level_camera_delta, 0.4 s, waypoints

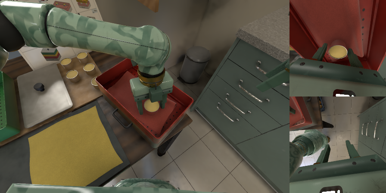R 318 256 217, -12 98 12, 73 1 68, 51. L 23 384 206, 5 98 -18, 96 1 30, 66. Base. Head 2 57. Camera 1247, 0 84 55, 100 0 0

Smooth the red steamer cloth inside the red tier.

R500500500500500500500 L496442503500499500500 B500500500
